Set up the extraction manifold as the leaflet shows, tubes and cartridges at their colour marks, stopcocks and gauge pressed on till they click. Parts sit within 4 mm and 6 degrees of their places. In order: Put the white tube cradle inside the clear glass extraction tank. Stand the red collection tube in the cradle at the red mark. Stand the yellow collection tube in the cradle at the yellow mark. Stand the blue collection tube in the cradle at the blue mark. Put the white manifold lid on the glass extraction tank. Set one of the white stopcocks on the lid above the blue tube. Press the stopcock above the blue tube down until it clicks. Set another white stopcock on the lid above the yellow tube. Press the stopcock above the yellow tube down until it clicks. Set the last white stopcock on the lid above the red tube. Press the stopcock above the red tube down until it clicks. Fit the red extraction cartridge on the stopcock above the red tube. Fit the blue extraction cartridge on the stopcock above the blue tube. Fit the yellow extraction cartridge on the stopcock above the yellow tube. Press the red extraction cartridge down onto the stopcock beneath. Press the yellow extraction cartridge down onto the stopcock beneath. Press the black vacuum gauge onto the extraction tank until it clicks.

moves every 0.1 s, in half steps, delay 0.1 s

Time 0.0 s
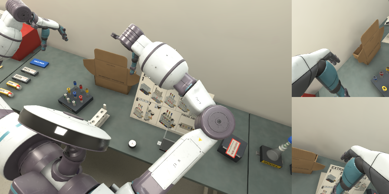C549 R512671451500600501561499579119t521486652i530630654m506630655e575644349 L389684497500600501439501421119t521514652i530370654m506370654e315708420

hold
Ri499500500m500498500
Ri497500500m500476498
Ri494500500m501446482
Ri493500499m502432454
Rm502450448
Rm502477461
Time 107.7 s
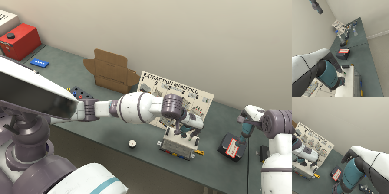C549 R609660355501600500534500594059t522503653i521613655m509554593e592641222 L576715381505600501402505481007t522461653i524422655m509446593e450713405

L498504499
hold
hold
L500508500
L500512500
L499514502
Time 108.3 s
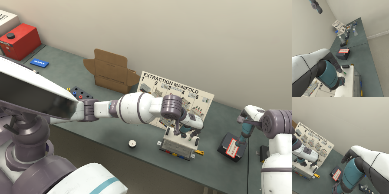C549 R609660355501600500534500594059t522503653i521613655m509554593e592641222 L576716381506600501402506481007t522461653i523422655m509446593e449714405

L499516502
L500518500i500500501
hold
hold
hold
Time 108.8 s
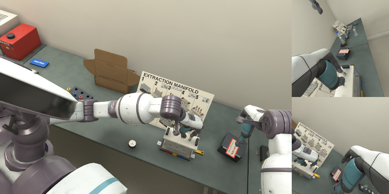C549 R609660355501600500534500594059t522503653i521613655m509554593e592641222 L576716381507600502402507481007t522461653i523423655m509446593e449714405

hold
L499522502
L499526502i500499500
L499528502
L499530502
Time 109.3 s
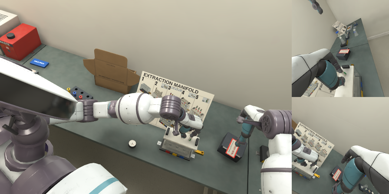C549 R608660355501600500534500594059t522503653i521613655m509554593e592641222 L576716381508600502402508481007t522461653i523422655m509446593e448714405

L499530502
hold
hold
L500516500t499501501
L500512500i499498501
L502506501
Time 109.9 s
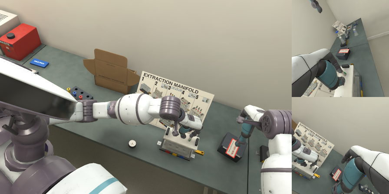C549 R608660355501600500534500594059t522503653i521613655m509554593e592641222 L576717381507600502402508481007t522461653i523423655m509446593e448715405

L502500501
L500492500
L500486500
hold
Li500501500
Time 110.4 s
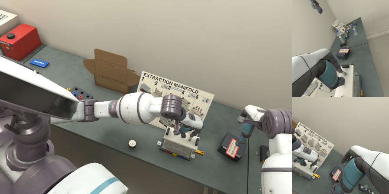C549 R609660355501600500534500594059t522503653i521613655m509554593e592641222 L576715381506600501402506481008t521462654i523421656m509446593e449714405

Li500501499
L501500498
hold
hold
hold
L487492506500498500500t500502499i499497500
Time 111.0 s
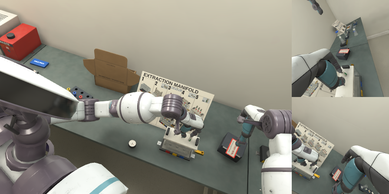C549 R609660355501600500534500594059t522503653i521613655m509554593e592641222 L576715381505600501402505481008t521462654i523423655m509446593e450713405

L472486513500496500500
L448490521500490500500t500502500e461506520
L424500530499484502500i500499500
L409506539499480502500
L402510542500476500500
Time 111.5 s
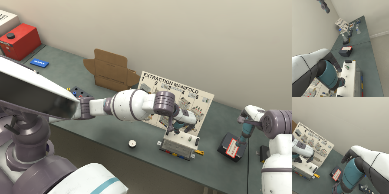C549 R609660355500600500534500594059t522503653i521613655m509554593e592641222 L565713385505600502404505474011t521464653i523420655m509446593e442715409

L399510542500472500500
L398512541499470502500
L399514542499468502500e416518508
L399516542501468503500
L399514542501466503500
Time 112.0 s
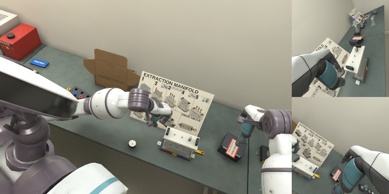C549 R609660355500600500534500594059t522503653i521613655m509554593e591641222 L538715396506600502414506450011t521464653i523420655m509446593e418722411

L400514541501464503500
L400514541501462503500
L403516540501462503500e424508492
L405516541501462503500e424504492
L405516541501462503500e427504489
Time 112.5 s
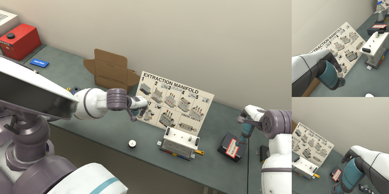C549 R609660355501600500534500594059t522503653i521613655m509554593e591641222 L510719407504600504435506424011t521464653i523420655m509446593e396726409

L406516539499460502500e430504486
L407514538499460502500
L406514539501462503500
L406514539501462503500
L406514539501462503500e430492483
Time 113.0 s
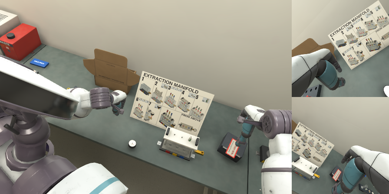C549 R609660355501600500534500594059t522503653i521613655m509554593e591641222 L485723418503600504466505406011t521464653i523420655m509446593e375727404

L408514540501462503500e422472502
L418512535501468503500e415432543
L428510530501474503500e420412562
L433508531501476503500e429418552
L423510534499472502500e428432527
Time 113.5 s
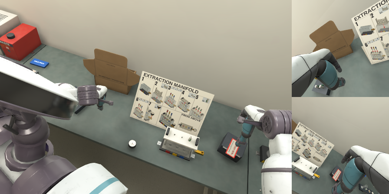C549 R609660355501600500534500594059t522503653i521613655m509554593e591641222 L461725427501600505496505400011t521464653i523420655m509446593e354714409

L411510538500468500500e419430512
L400512541500466500500e412434496
L398512541499468502500e415438484
L398512541499470502500e418436480
L399510542499472502500e419426481
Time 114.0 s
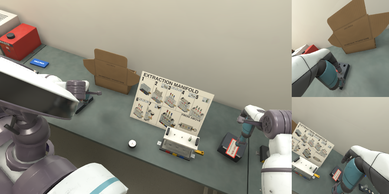C549 R609660355500600500534500594059t522503653i521613655m509554593e591641222 L437729437499600505524505403011t521464653i523420655m509446593e331696410

L406514539501476503500e424418485
L414512538502480501500
L426514531500484500500
L440516523499488502500
L465518513
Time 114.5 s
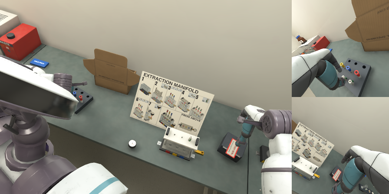C549 R609660355500600500534500594059t522503653i521613655m509554593e591641222 L412732447499600504544504410011t521464653i523420655m509446593e311673406

L488522504502498501500
L497518501
L500508500
hold
hold
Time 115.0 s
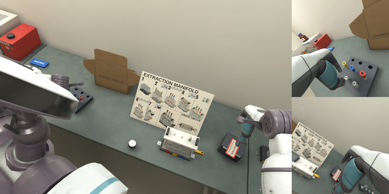C549 R609660355501600500534500594059t522503653i521613655m509554593e591641222 L408736449498600505547505412011t521464653i523420655m509446593e309669405

hold
L501518503500498500500
L501534506
L500544504500498500500
L500542504500498500500
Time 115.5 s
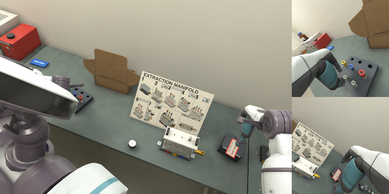C549 R609660355501600500534500594059t522503653i521613655m509554593e591641222 L408740449498600504547505412011t521464653i523420655m509446593e309673404

L499534502
L500524500
L500512500
hold
hold
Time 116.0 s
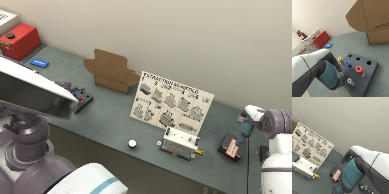C549 R609660355501600500534500594059t522503653i521613655m509554593e591641222 L408748450498600504548505413011t521464653i523420655m509446593e310678402

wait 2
Lt500496500i500503500
Lt500494500i500504500
hold
Lt500495500i500504500
Lt500495500i500504500
Lt500495500i500504500
